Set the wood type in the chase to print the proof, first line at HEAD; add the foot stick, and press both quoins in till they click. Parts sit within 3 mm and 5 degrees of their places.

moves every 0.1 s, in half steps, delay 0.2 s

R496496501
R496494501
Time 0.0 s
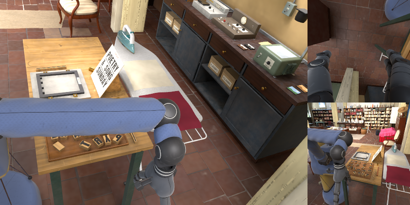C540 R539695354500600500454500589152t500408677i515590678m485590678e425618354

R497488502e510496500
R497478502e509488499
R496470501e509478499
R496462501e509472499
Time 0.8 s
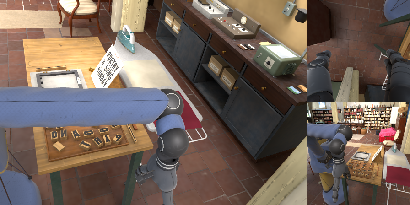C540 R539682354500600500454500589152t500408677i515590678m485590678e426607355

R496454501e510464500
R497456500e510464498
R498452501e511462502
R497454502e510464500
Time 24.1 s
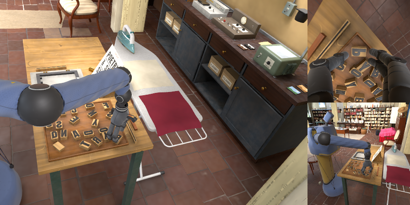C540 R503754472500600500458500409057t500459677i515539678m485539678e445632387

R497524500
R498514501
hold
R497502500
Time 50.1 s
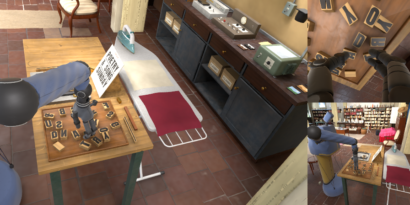C540 R461749463499600501581501442053t500462676i515537678m485537678e433618368

R513514469499482498500e497536471
R505512482499490498500
R501504494499496498500
hold
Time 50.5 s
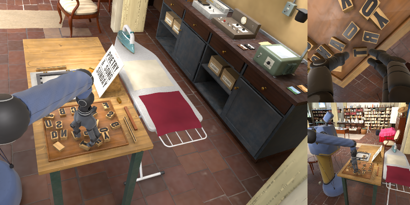C540 R464752455500600500589501454053t500462676i515537678m485537678e432624361

hold
hold
R497506500t500496500i500503500m500503500
R499518498
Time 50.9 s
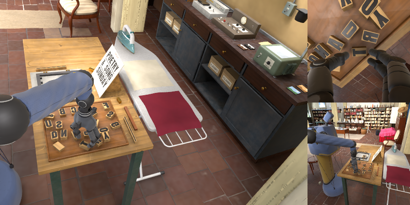C540 R464752455500600500589500454053t500462676i515537678m485537678e432624361

R497526500500502500500i500503500
R497528500
R498522501
R498514501
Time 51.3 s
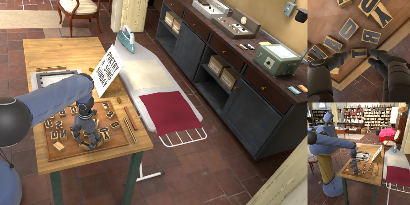C540 R464759455500600500589500454060t500458676i515540678m485540678e433627361

hold
hold
Rt500504500i500496500m500496500
Rt500511500i500488500m500489500
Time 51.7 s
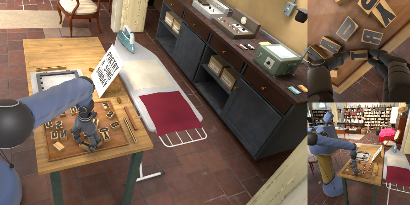C540 R464760455500600500589500454060t500458676i515540678m485540678e433628361

Rt500511500
Rt500502500i500498500m500498500
Rt500504499i500498499m500497499
R497500502t500508497i500495498m500494498
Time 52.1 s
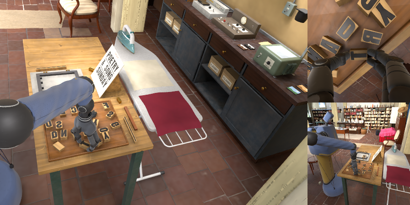C540 R464760455500600500589500454047t500464676i515533678m485535678e433628361

R497498502
R497490502t500509498i500493499m500491499
R497480502
R497464502
R495454503500502500500t500509498
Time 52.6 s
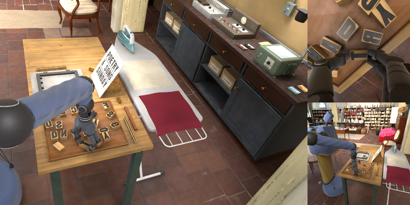C540 R464757455500600500589500454046t500465676i515533678m485534678e433628361

R492452513500508500500e495474506
R487456526498514501500e503476518
R481470543497520500500e513486532
R475486554500528500500e518494543
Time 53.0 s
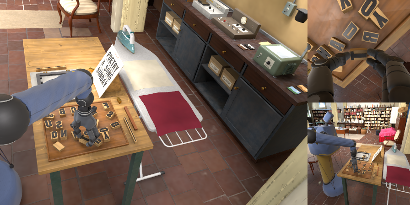C540 R463749458500600500586500449046t500465676i515533678m485534678e432622362

R468494569500536500500
R462496582500544500500
R457496599500552500500
R450498610501558502500e535502595
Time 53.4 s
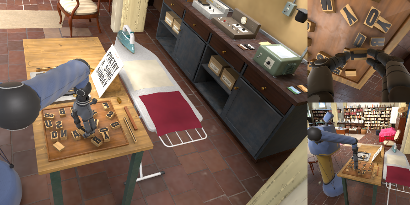C540 R456748475500600499566499425046t500465676i515533678m485534678e437621374

R446496618501562502500e533502606
R444496619500564500500e531506610
R445498624500566500500e527510615
R447498623501566502500e521514614
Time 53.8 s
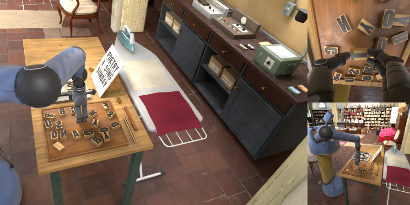C540 R445747500500600499525499403046t500465676i515532678m485534678e445620398

R447498623503564500500e516516613
R446496621502564499500
R443496625500566500500
R443498625501566502500
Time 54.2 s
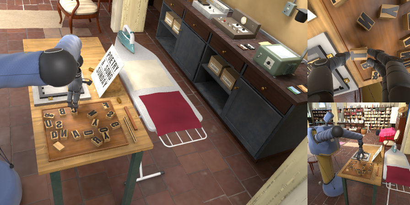C540 R435747527499600499477499403046t500465676i515532678m485534678e449622424

R447498623502566499500e490508619
R447498620502564499500e477482624
R448496614502560499500e474490616
R455498603500554500500e482514593
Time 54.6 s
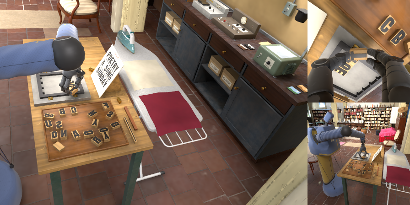C540 R425747550499600499439499421046t500465676i515532678m485534678e447623452

R460498586501548502500e485526579
R468498573503540500500e484518565
R472502558502532499500e480500555
R476504546502524499500e477486550
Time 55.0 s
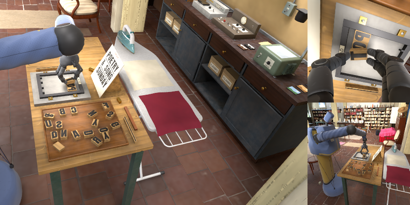C540 R417748571498600500413498451046t500465676i515532678m485534678e442625471

R484504533502516499500e484490533
R489504520502510499500
R496504508
hold
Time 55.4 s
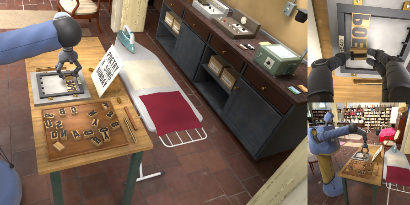C540 R414749578499600500408499461046t500465676i515532678m485534678e439623479

hold
hold
R495498506500506500500
R494498509500512500500
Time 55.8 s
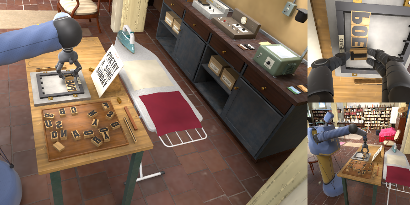C540 R414749578499600500408499461046t500465676i515532678m485534678e439624479

R494498509498514501500
R493498507500514503500
R493506505
R496514501
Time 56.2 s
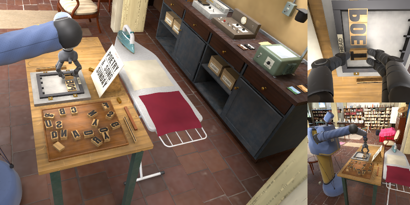C540 R413749579498600500404498470046t500465676i515532678m485534678e439625480

R496522501
R497524502
R498518501
R498510501
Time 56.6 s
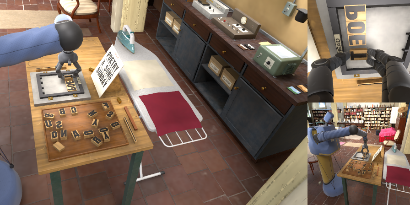C540 R413754579498600500404498470046t500465676i515532678m485534678e439629481

R497504500
hold
hold
hold
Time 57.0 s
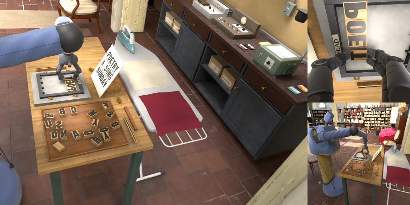C540 R413756579498600500404498470046t500465676i515532678m485534678e440630481

Rt500505499i500497499m500496499
Rt500499500i500499500m500499500
Rt500498500i500502500m500502500
Rt500497500i500503500m500503500
Rt500497500i500504500m500504500
hold
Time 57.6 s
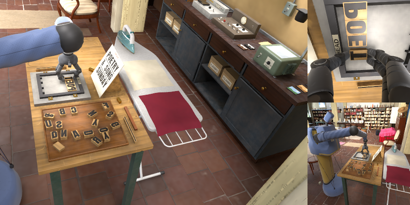C540 R413756579498600500404498470051t500462676i515535678m485537678e440630481

Ri500504500
Rm500501500
R498494501t500499500
R498488501
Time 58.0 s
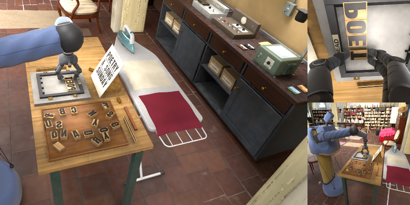C540 R413756579498600500404498470056t500460676i515538678m485539678e440630481

R497478500
R499468496499498498500
R505468487499494498500
R510476473500486497500e505476472
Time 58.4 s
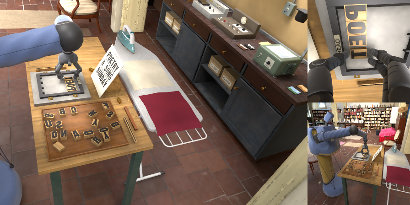C540 R413752579498600500405498470057t500460676i515539678m485539678e439627480

R521488456502478499500e510480459
R529494441502472499500
R536498426500466497500
R542498410500458497500
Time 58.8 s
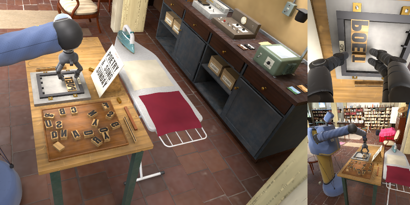C540 R418749570499600501410500456057t500460676i515539678m485539678e442622471

R548498398500450497500e519478399
R554498389502446496500e516476386
R556496385502444496500e514480378
R557496382503444498500e510486371
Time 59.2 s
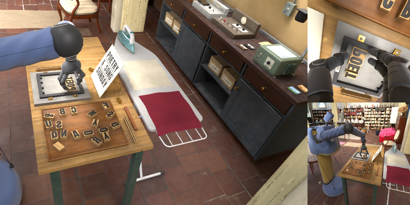C540 R428749548501600502431503428057t500460676i515539678m485539678e445617449

R556496385502444499500e504488373
R556498385502444499500e498494372
R557498387503444498500e493496371
R555498386503446498500e488500372
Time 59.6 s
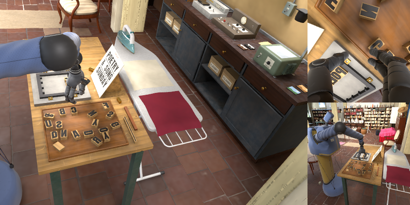C540 R441749523501600506467506406057t500460676i515539678m485539678e446614421

R556496385503446498500e482502373
R554496389503446498500e477506384
R549498400502450499500e481526389
R544498413503458500500e484542401
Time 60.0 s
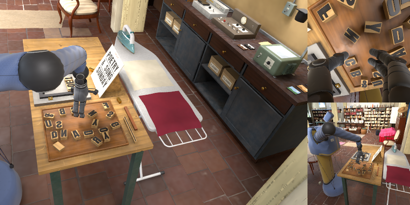C540 R453749498499600509507509401057t500460676i515539678m485539678e441613393

R535502432501466502500e489542425
R529506443500472500500e492546440
R519510460499480498500e496542456
R512510475499486498500
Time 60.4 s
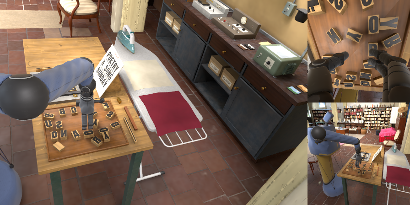C540 R461750481496599510534511407057t500460676i515539678m485539678e438622375

R505508487
R500502497500498500500
R498498501
hold
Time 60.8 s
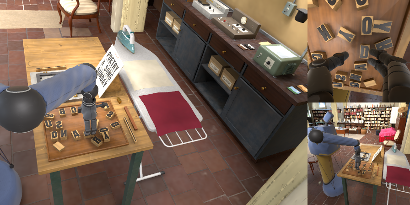C540 R463752477495599510540511409057t500460676i515539678m485539678e438625372

hold
R497508500499500498500
R499518498
R498522501499502498500
R498518501
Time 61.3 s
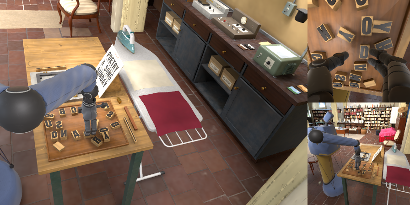C540 R463753477496599510540511409057t500460676i515539678m485539678e438626372

hold
R496500501
R495498503
R495498506
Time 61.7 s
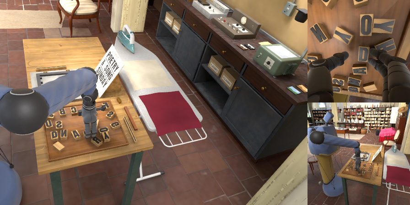C540 R463757477496599510539510409057t500460676i515539678m485539678e439628373

R494498509
R494496512
R494496512
R492496510
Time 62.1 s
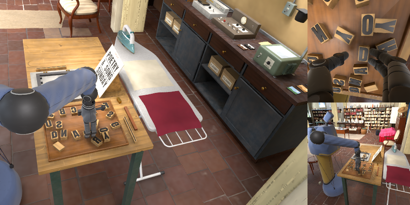C540 R463757479496599510539510409057t500460676i515539678m485539678e439628374

R493498507
R495496503
R499490498
R500484497
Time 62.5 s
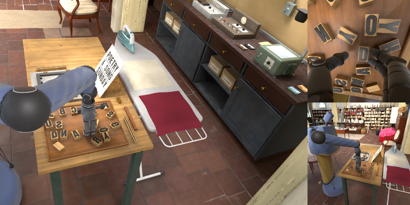C540 R462757480496599509539510409057t500460676i515539678m485539678e440628375

R504482495500496500500
R509484489499488498500
R525484473495472496500e495482503
R539484458491456494500e497494495
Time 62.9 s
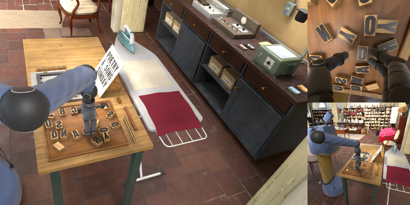C540 R463754479496599509541510409057t500460676i515539678m485539678e439626374

R548486450491446494500e497512485
R550494446493446493500
R542496456493456493500
R527496472494470495500
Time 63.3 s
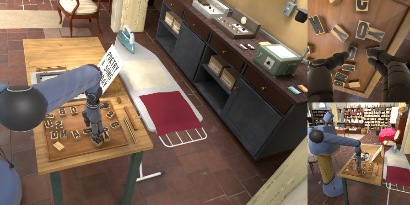C540 R472752469497600504569504428057t500459676i515539678m485539678e437626371

R512496489497484495500
hold
hold
R496508498498502501500
